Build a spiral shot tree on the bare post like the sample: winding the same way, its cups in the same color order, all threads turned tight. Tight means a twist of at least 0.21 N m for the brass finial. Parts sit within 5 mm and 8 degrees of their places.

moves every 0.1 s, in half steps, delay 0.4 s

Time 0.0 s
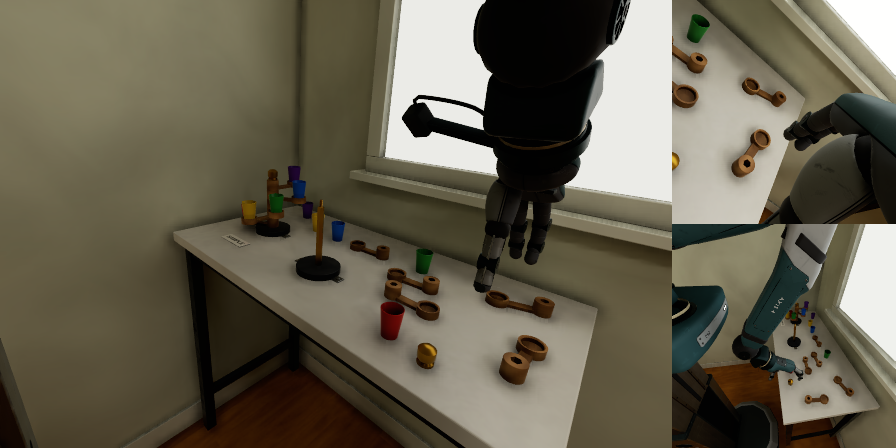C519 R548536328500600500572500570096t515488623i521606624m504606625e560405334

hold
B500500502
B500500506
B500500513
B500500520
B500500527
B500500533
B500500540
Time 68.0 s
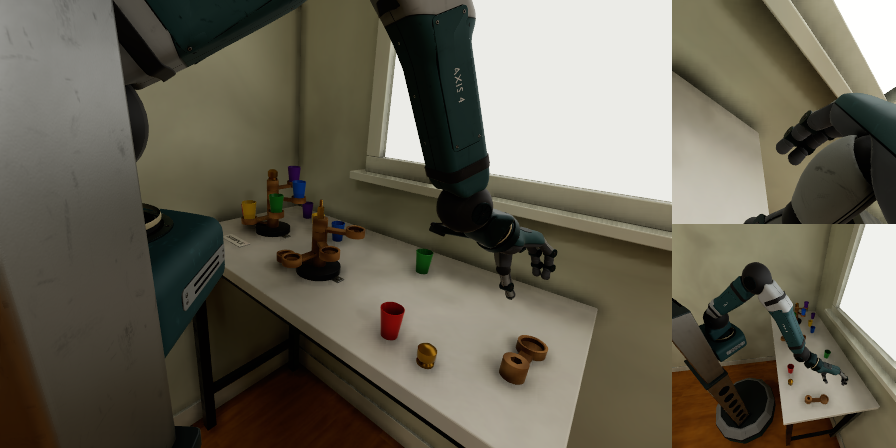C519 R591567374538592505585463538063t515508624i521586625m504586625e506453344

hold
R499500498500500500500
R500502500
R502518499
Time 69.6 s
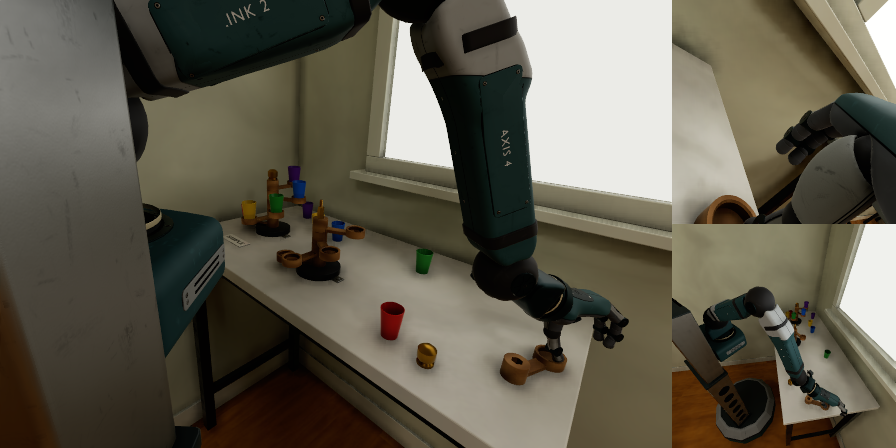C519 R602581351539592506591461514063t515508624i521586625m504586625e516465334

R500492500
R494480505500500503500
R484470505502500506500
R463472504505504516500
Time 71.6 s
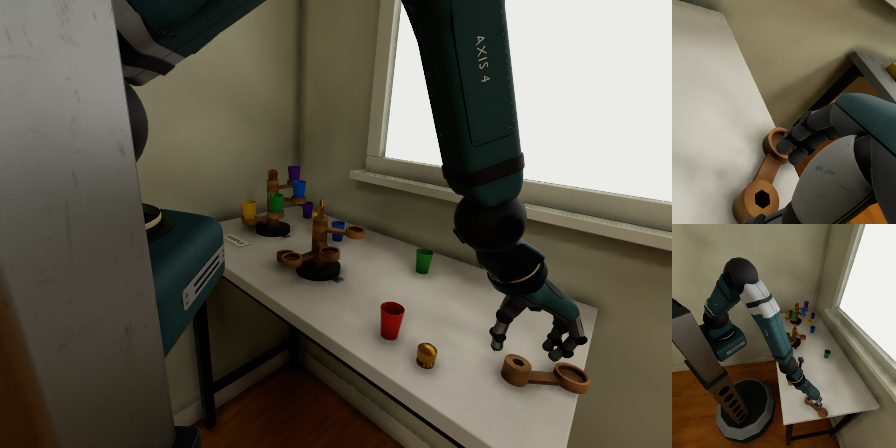C519 R574576345501599514600500495063t515508624i521586625m504585625e504447331

R500516500t500504500i500495500m500495500
R500508500500500500500t500504500i500495500m500495500
Rt500504500i500495500m500495500
Rt500504500i500495500m500495500
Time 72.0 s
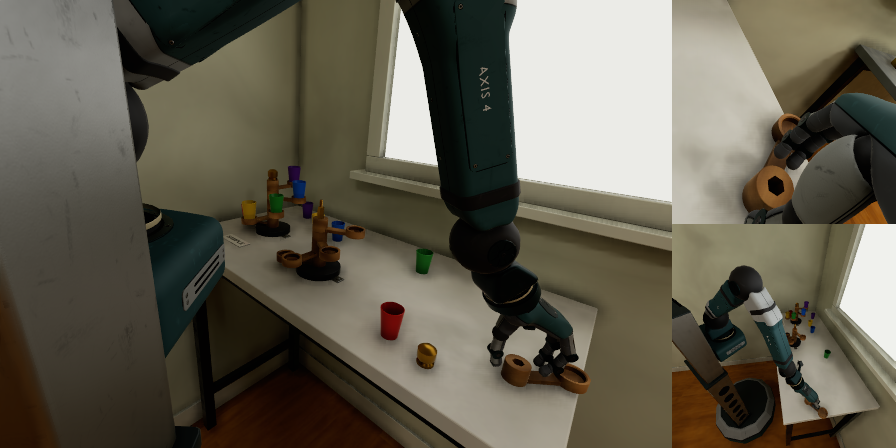C519 R574584345501599514600500494050t515514624i521579626m505579625e508451331

Rt500504500i500495500m500495500
Rt500504500i500494500m500495500
Rt500505500i500494500m500495500
Rt500505500i500494500m500495500
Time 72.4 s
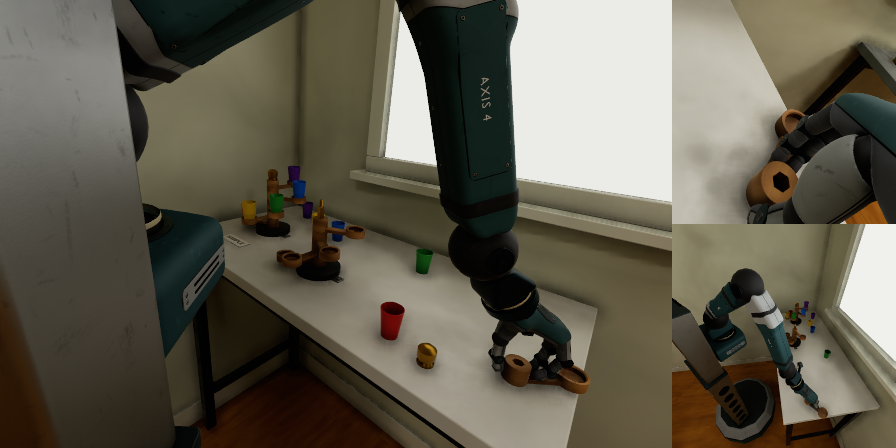C519 R574585345501599514600500494039t515518624i521572626m505572625e509453331

Rt500504499i500497499m500499499
Rt500512498i499494498m500497499
Rt501519495i499490496m500495497
Rt502521494i499488496
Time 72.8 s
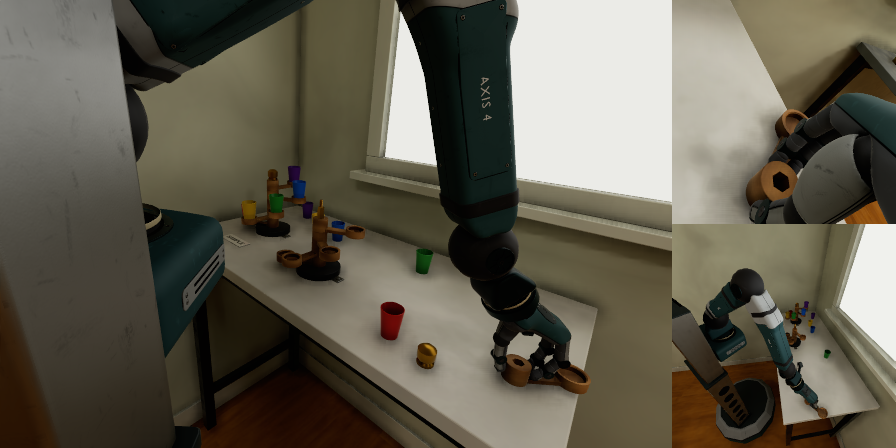C519 R574585345501599514600500494030t515522625i521567626m505567626e509453331

R498496501t502521494i500486496m500492497
R489476512500498500500m500492498
R476454524500494500500
R458438541500490500500
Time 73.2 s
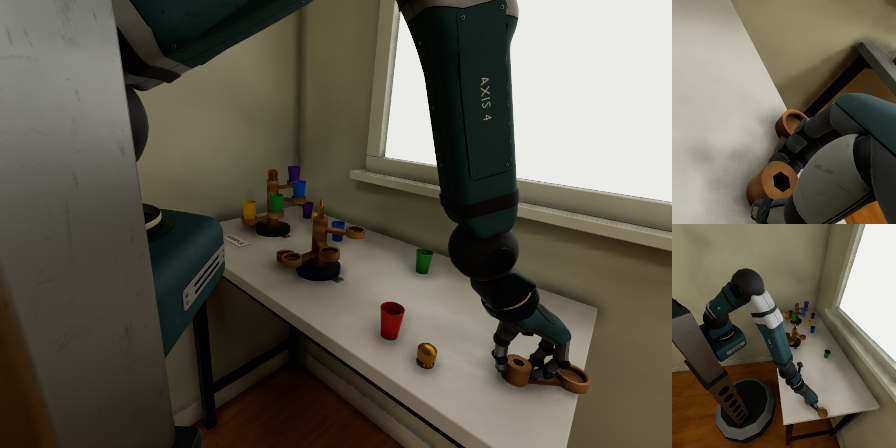C519 R574585345501599514600500494028t515523624i521566625m504567625e509453331

R445432556500486500500
R438434567500482500500
R434438571500480500500
R432442572500480500500
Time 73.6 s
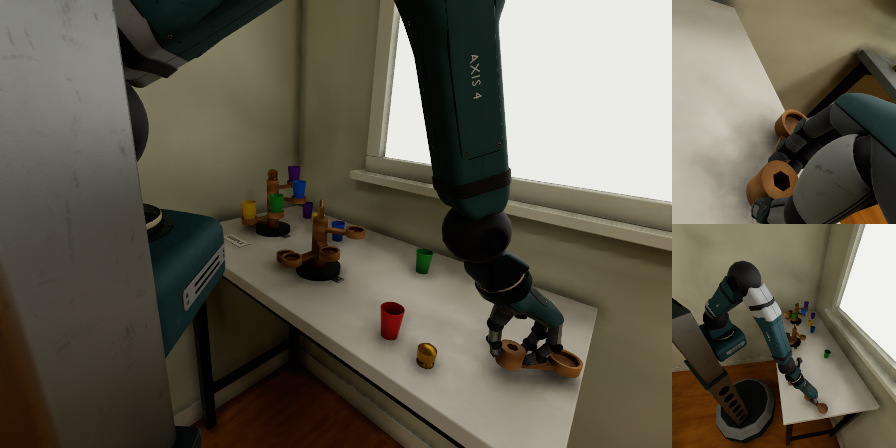C519 R570579348501599514600500497028t515524624i522566625m504567625e505449332

R432446575501480502500
R430448579500478503500
R428450580501476502500
R427450578500476500500
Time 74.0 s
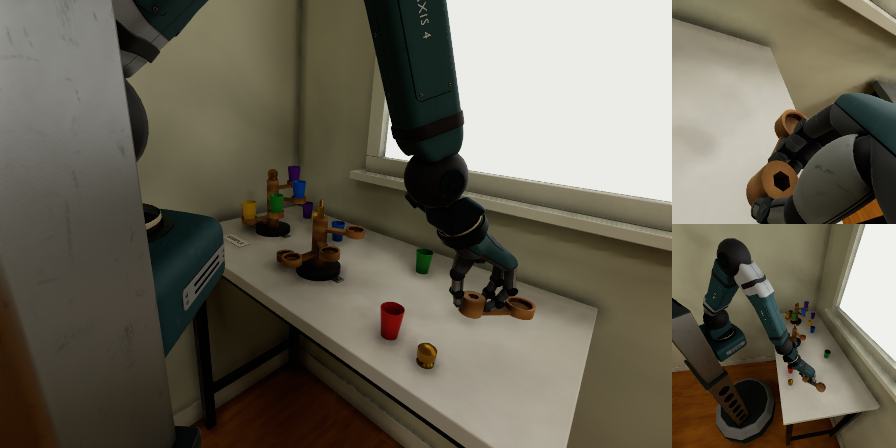C519 R557565361500599514600499510028t515524624i522566625m504567625e492437336

R427452578501476502500
R428450580501474502500
R427450581501474502500
R425450580501474502500
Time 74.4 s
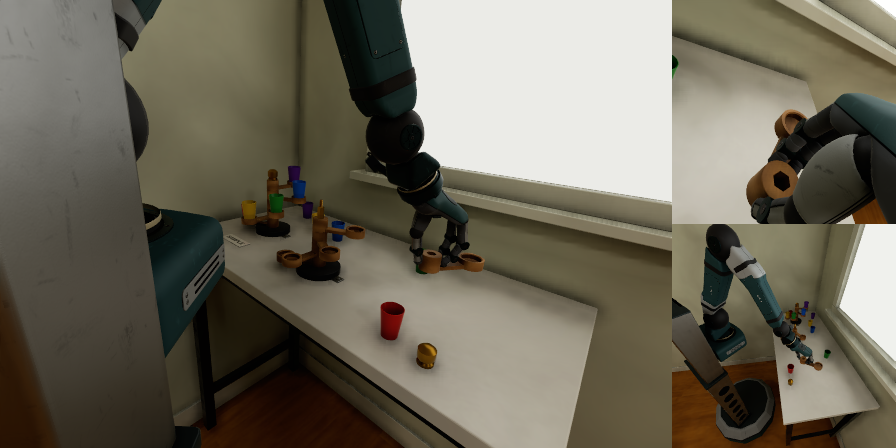C519 R542554376497599513597499526028t515524624i522566625m504567625e477428338

R425452580500472500500
R425454580500472500500
R425456583501472502500
R420468586500472503500
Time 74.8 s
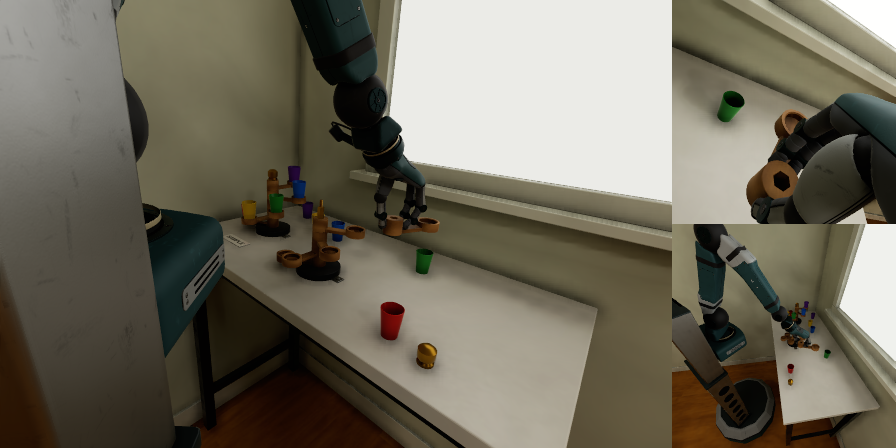C519 R527544391495599513590500543028t515524624i522566625m504567625e463423338

R419484587500472503500
R422504582501472502500
R429518574503476500500
R445524556501482502500
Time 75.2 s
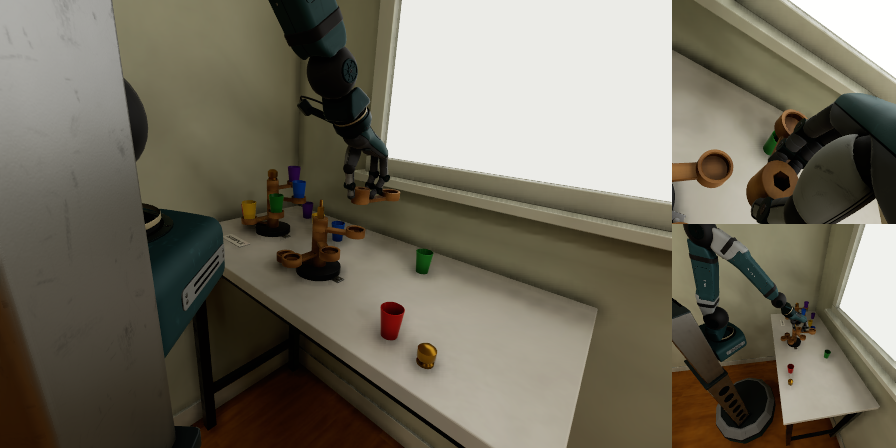C519 R512534407492599511580500560028t515524624i522566625m504567625e453421335

R464524539501488502500
R481516521
hold
hold
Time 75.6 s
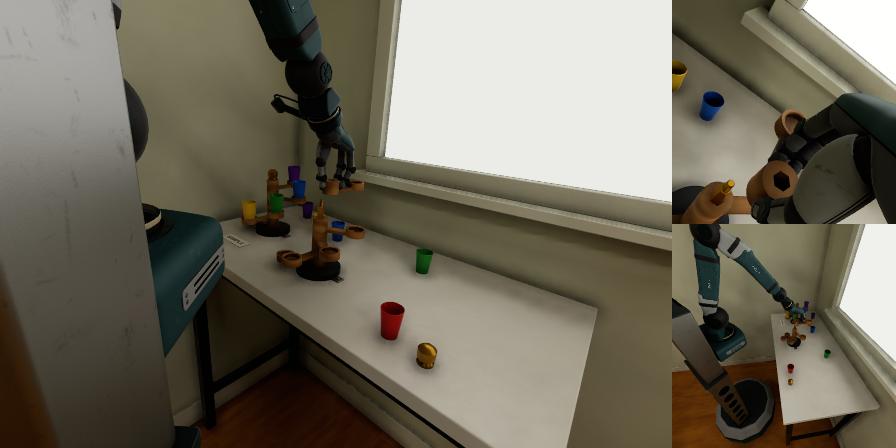C519 R497536422490599509567500574028t515524624i522566625m504567625e452421340

R498500501
R498502501
R500514500503502500500
R500526500
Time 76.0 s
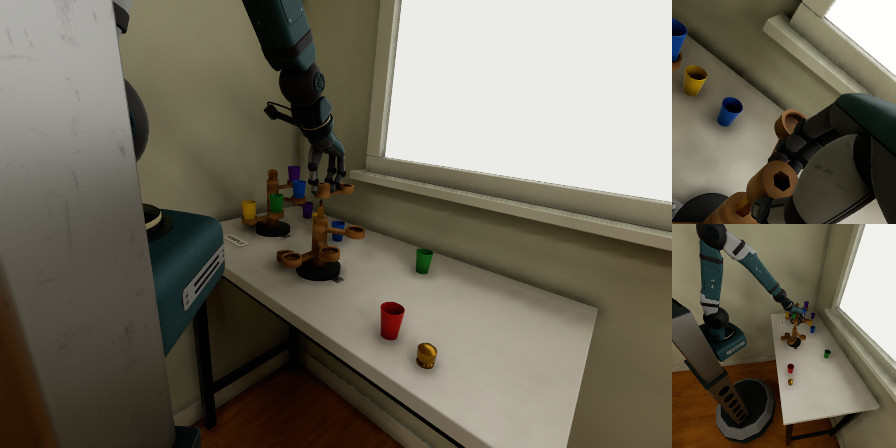C519 R494538425490599509565500576028t515524624i522566625m504567625e453422344

R500530500503502500500
R500530500
R499530498
R500532500500498500500
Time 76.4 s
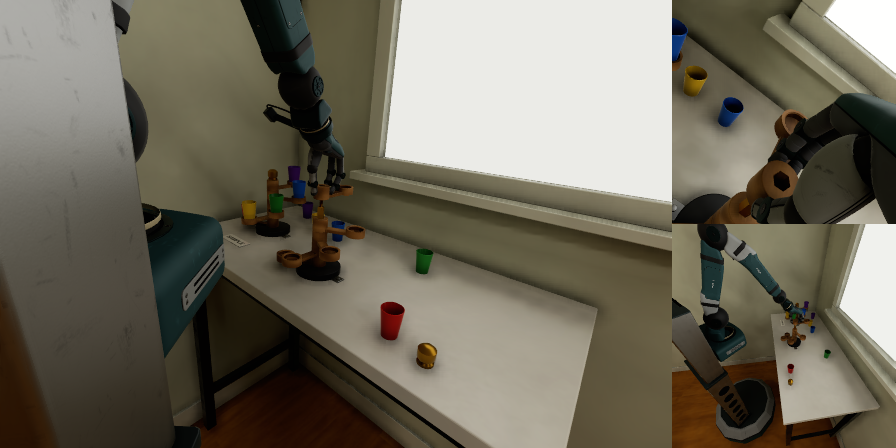C519 R494540425489599510565499576028t515524624i522566625m504567625e454423345

R498532501498492497500
R497530502497488492500
R498518501498490494500
R498506501
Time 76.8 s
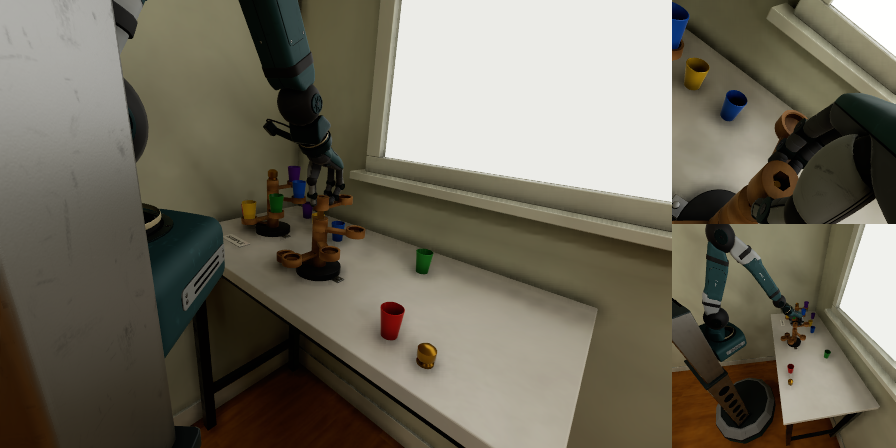C519 R494547425490599511566499575028t515524624i522566625m504567625e456425349

hold
hold
Rt502510498i499493498m500496498
R498500501t500501500i500500501m500499500
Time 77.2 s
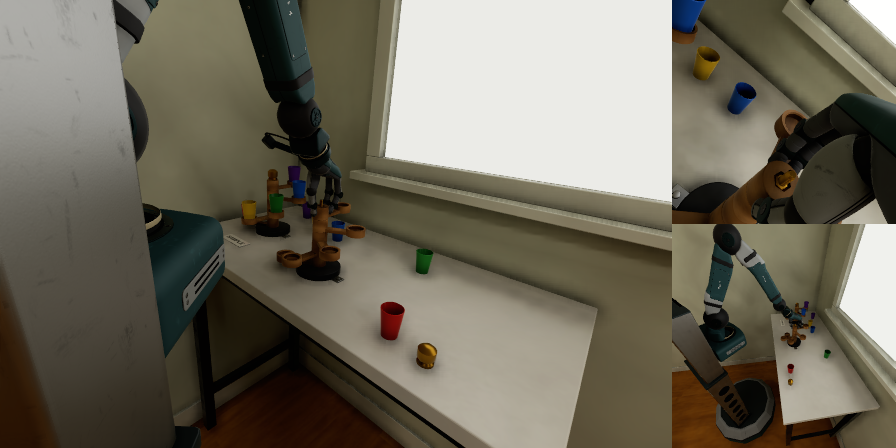C519 R494551425493599509561498579028t515524624i522566625m504567625e459427354

Rt500498500i500502500m500502500
R503496498500500500500t500496500i501504500m500504500
R519484485498502497500t500490500i500512499m500512500
R538470470498504494500t500483499i500519499m500518499
R561468451495504491500t500489500i499515500m500514500
R581476438493506488500i500507500
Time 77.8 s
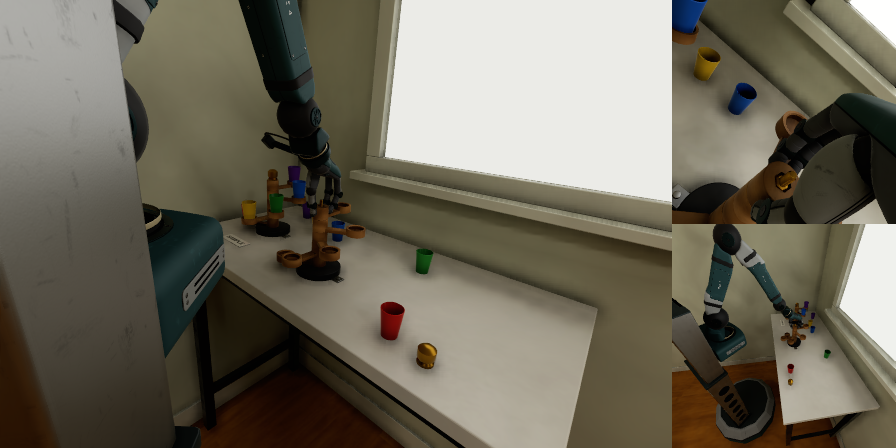C519 R493551425493599509561498579031t515522624i521567626m504568626e459427354

R588488430490506485500i500501500
R588496425490504485500
R583512418489504483500
R578528415488504484500
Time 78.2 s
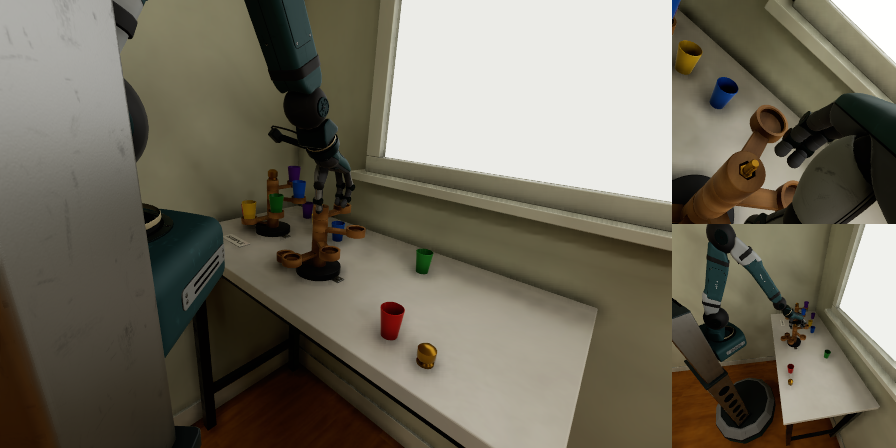C519 R501547420497600507563496578061t515508624i521584625m504584625e458424348

R567546414486504486500
R558556413486502486500
R550562409486502486500
R542562405487504487500
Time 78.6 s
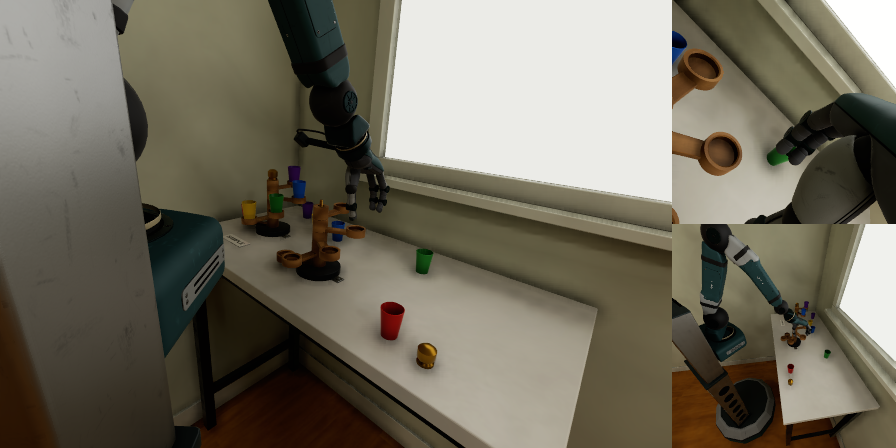C519 R519546405508600500565494576063t515507624i521585625m504586626e462424343

R534562401486504488500
R527560399484502490500
R519556398484504490500
R514552399484504490500
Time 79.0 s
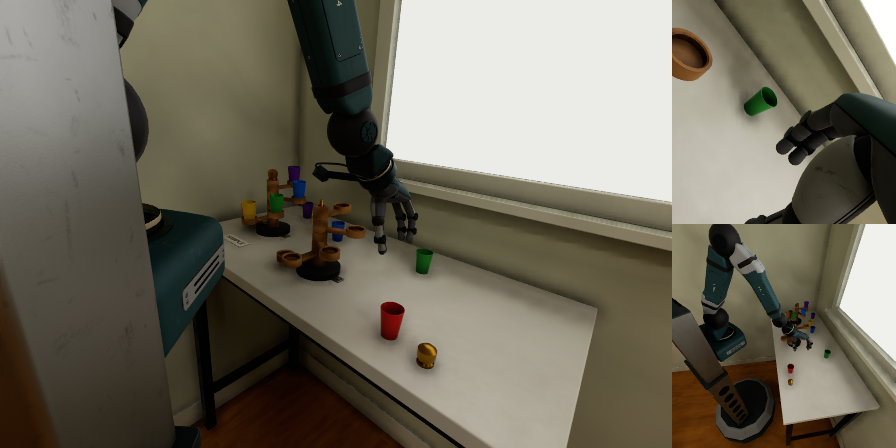C519 R531557387518598491566495575063t515507624i521585625m504586626e472428344

R510544410485504491500
R507536428488504494500
R504520456
hold
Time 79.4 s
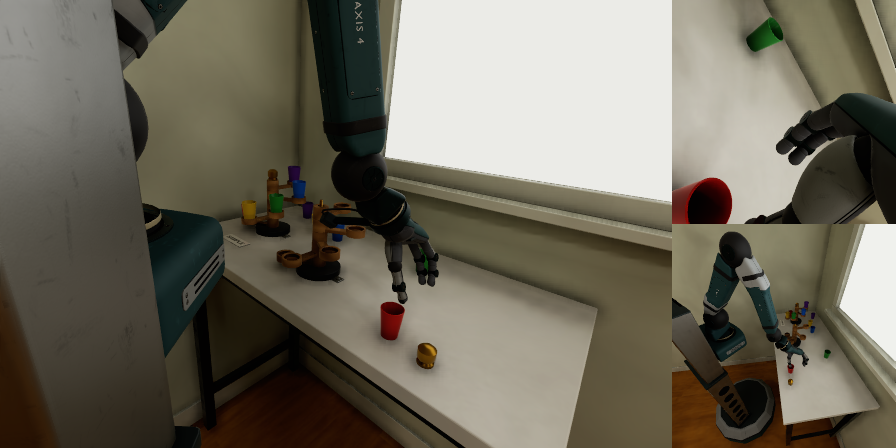C519 R538569367525595480568497574063t515507624i521585625m504586626e485434343

R502500496499500498500
hold
hold
hold
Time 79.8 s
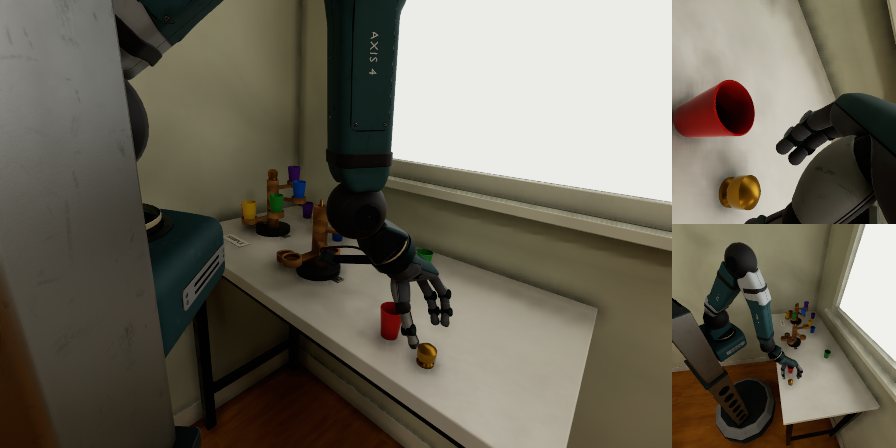C519 R539576352529592472570500572063t515507624i521585625m504586626e494439340

hold
R499514498t500506500i500495500m500495500
R499530498
R500538500i500495500m500495500
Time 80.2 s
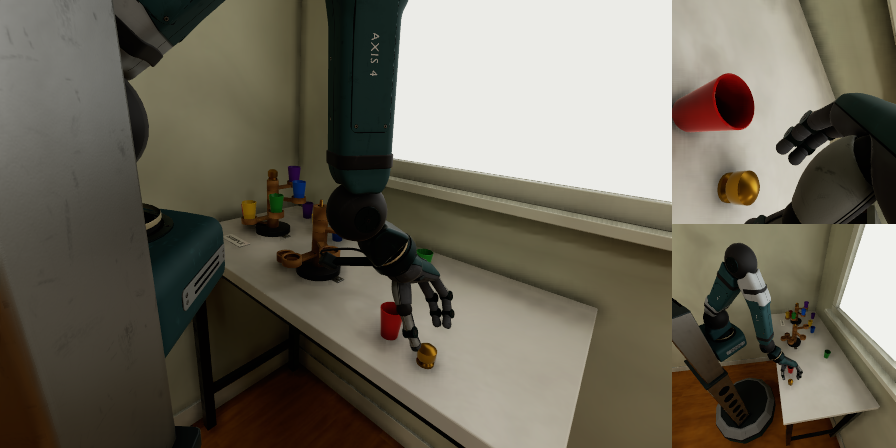C519 R540576352529591472569500572063t515507624i521585625m504586626e494440339

R500534500t500504500i500495500m500495500
R500524500t500504500i500495500m500495500
R500516500t500504500i500495500m500494500
Rt500504500i500495500m500494500
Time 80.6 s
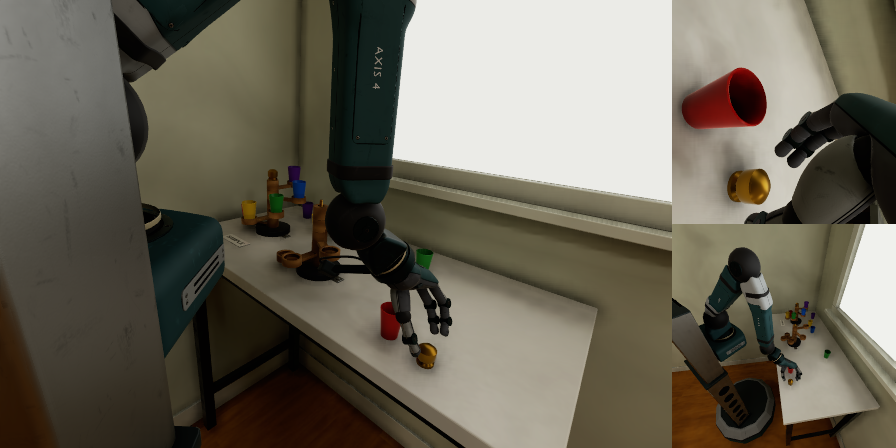C519 R539580352529591472570500572054t515512624i521581625m504582626e497442340

Rt500504500i500495500m500494500
Rt500504500i500495500m500494500
Rt500504500i500495500m500494500
Rt500504500i500495500m500494500
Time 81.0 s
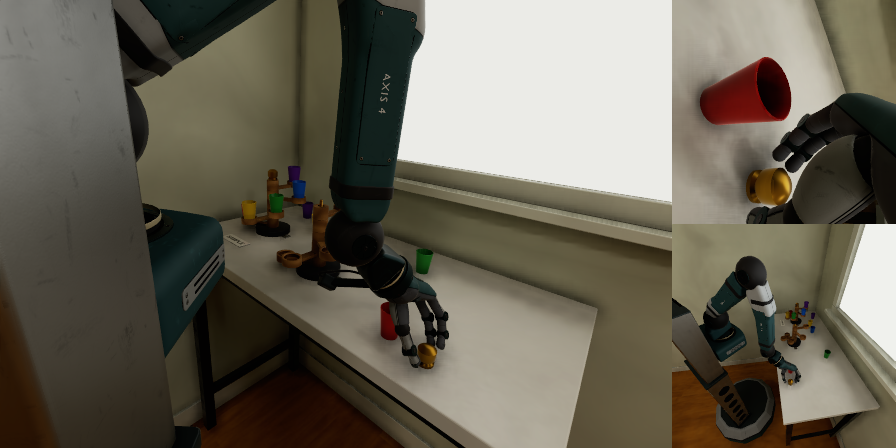C519 R540585352529591472570500572044t515516624i521575625m504575626e502447342

Rt500504500i500495500m500494500
Rt500504500i500495500m500494500
Rt500505500i500495500m500494500
Rt500505500i500495500m500500499
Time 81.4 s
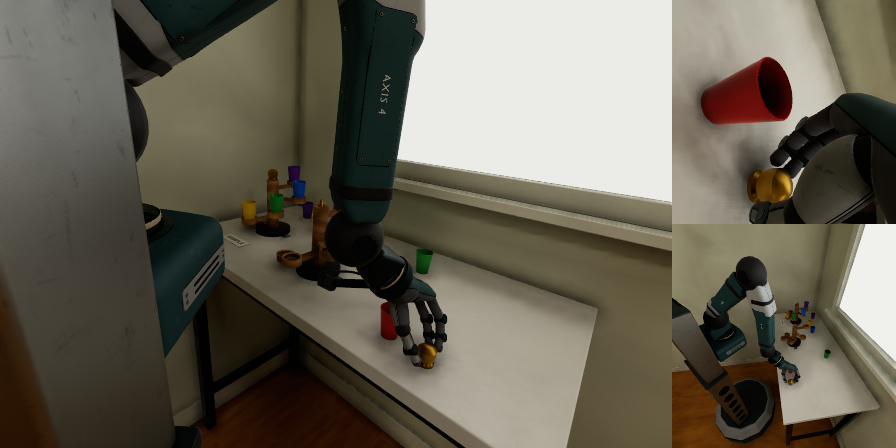C519 R540585352529591472570500572033t515521624i521569625m504568626e502447342

Rt500502500i500499500m500498499
Rt501509498i499495498m500496498
R500498503t502515496i499491497m500493498
R497476512500496500500
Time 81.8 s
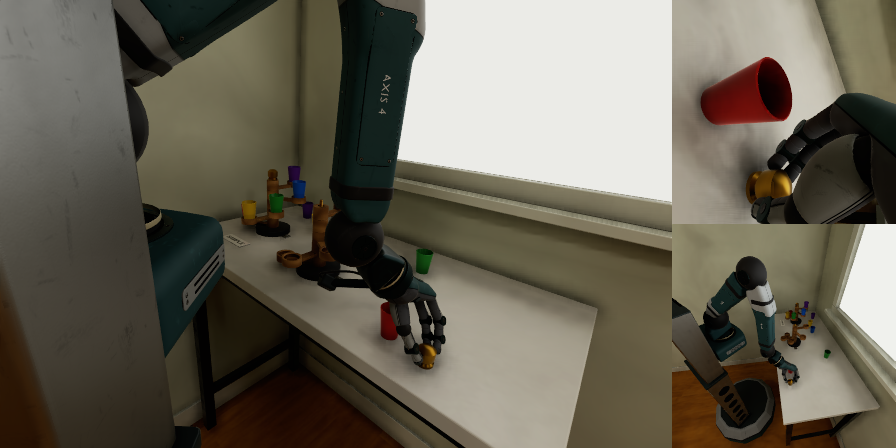C519 R540585352529591472570500572024t515524625i521564626m504562626e502447342

R496452527500492500500t501515496i500491497m500493498
R490430546500488500500
R489420563500484500500t500515496i500490497
R488416571500480500500t500517495i499489497m501492497
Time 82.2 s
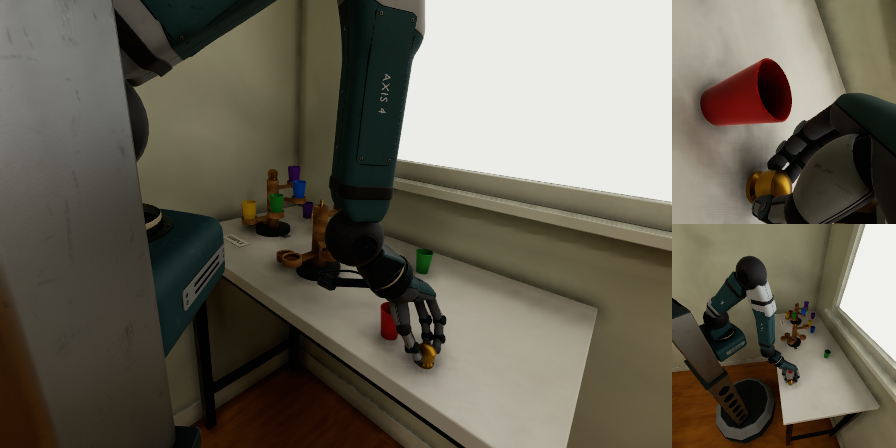C519 R539585352529591472569500572022t516526624i521563625m504562626e502447342

R484416574500480500500t501519494i499488496
R484416574500480500500t501520494
R483418575500482500500i499488496
R478422579501480502500
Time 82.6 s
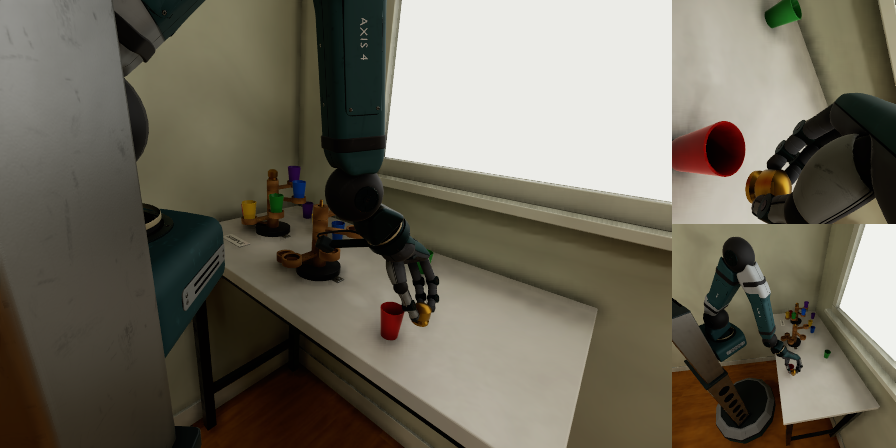C519 R538570362532591475562500579021t516526624i522562625m504562626e489436342

R471426582501480502500
R463434583500478500500
R459444581500478500500
R461458570500480500500
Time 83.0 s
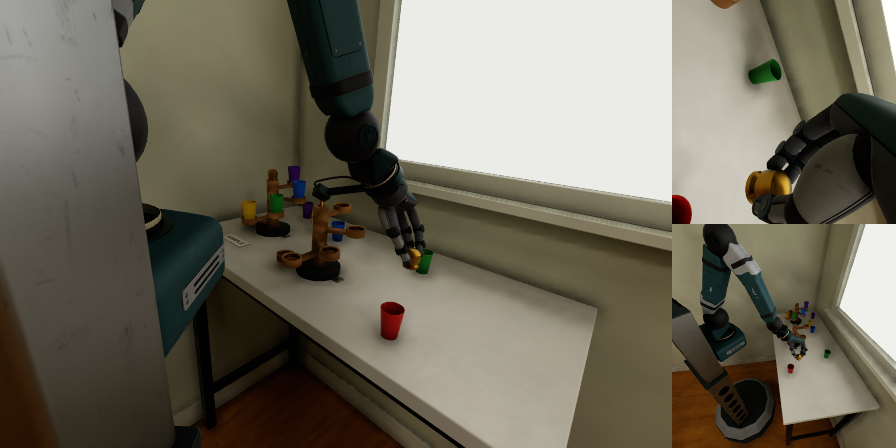C519 R534552378535591479550500587021t515526624i521562625m504561626e471426340

R463470560502482499500
R451476564502480499500
R436478574501476502500
R424484578501474502500
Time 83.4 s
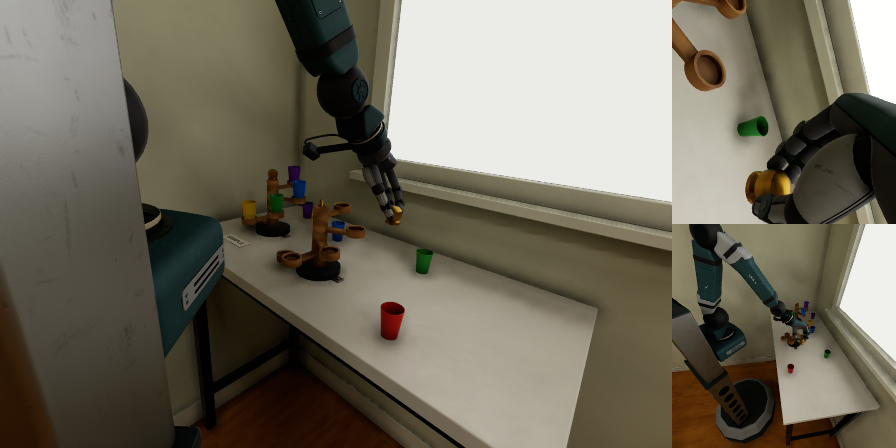C519 R527539394538591485535501594021t515526624i521562625m504561626e458422337

R416494577501472502500
R409508569501472502500
R409518562500472500500
R420524551500478500500
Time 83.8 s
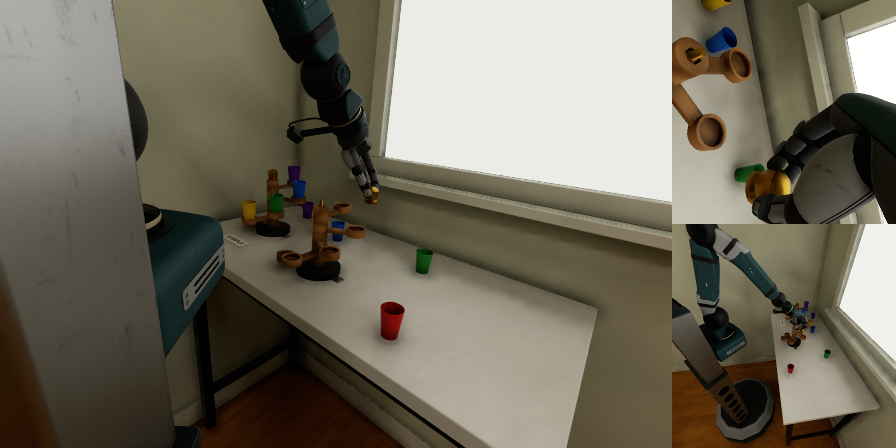C519 R516534408540591491520500598021t515526624i521562625m504561626e454421337

R439522539501484502500
R463516521501492502500
hold
hold
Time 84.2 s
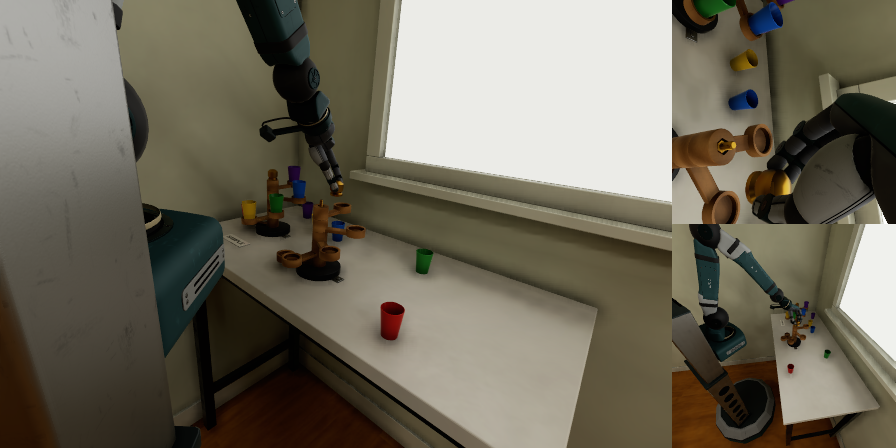C519 R498536421541591499501501600021t515526624i521562625m504561626e451421340

hold
R497502502499496498500
R498504504498494497500
R500504503
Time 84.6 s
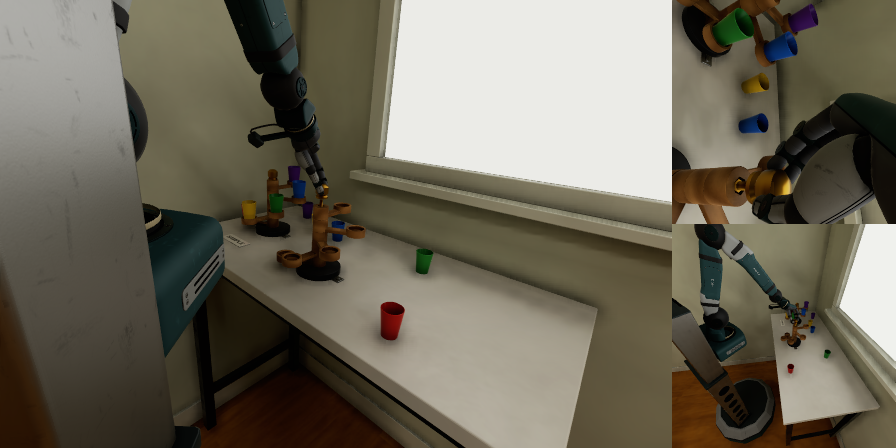C519 R492539425540591502495500600021t515526624i521562625m504561626e451422344

R500502500499498498500
hold
hold
R500504500t500520494
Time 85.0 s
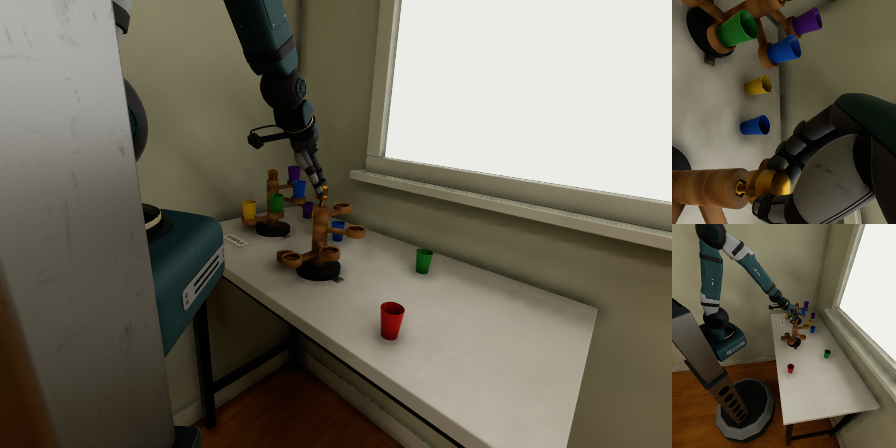C519 R492539425542591502493501600021t515526624i521562625m504561626e451422344

R500508500
R499512498
R499514498
R500510500
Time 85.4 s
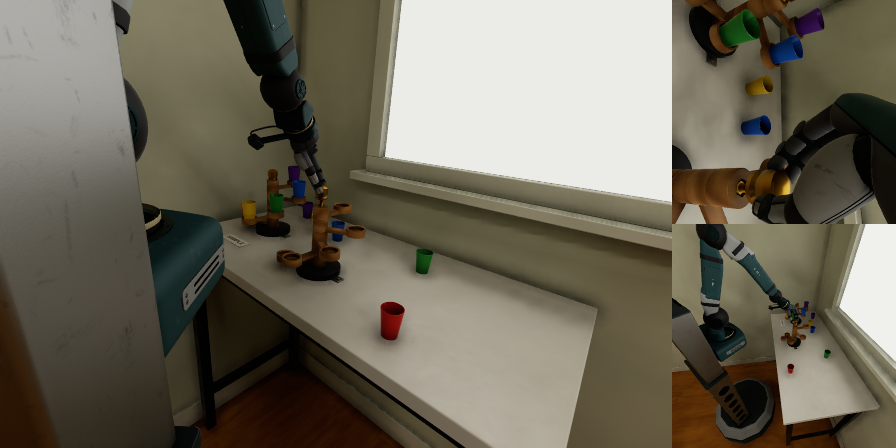C519 R492539425542591502492502600021t515526624i521562625m504561626e451422345

R500506500
R500502500
hold
R500502500500500500500
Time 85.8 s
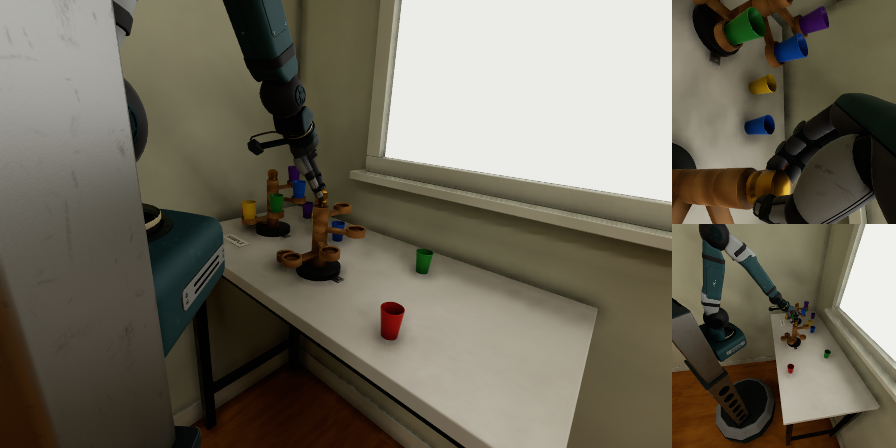C519 R492542425542591502492502600021t514526624i521562625m504562626e452423346

hold
Rt501515496i500491497m500494497
Rt500505499i500497499m500498499
R500500500t500499500i500501500m500501500
R500496503488496502500t500497500i500503500m500503500
R501494504471490505500t500495500i500505500m500505500
R502492509446480512500t500491500i500511500m500513500
R503488510427472520500t501495500i500509500m500510500
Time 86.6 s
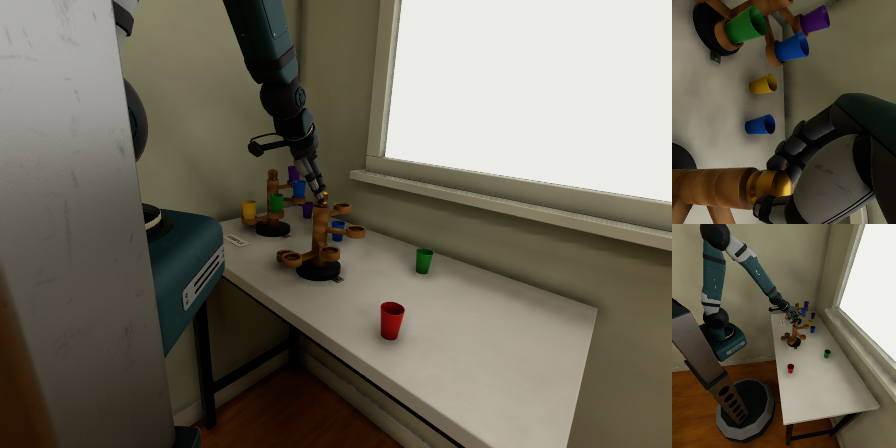C519 R492543425542591502492501600022t514525624i521562625m504562626e453423347

R503486510421460522500t501499500
R503488508423446523500
R500494500447426514500
R495504494477408506500t500501500
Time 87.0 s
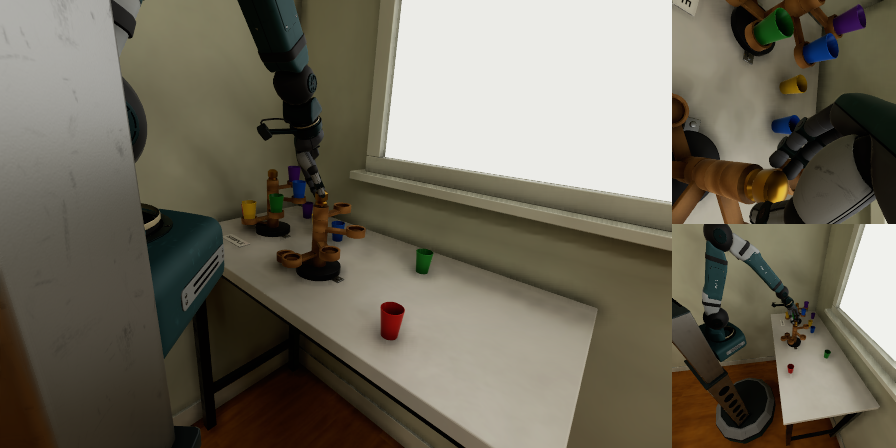C519 R492541425538591481481528594038t514518624i521571625m504571626e453424349

R493506488496398501500
R493508485500396500500
R497510487500396500500
R500512487500394500500
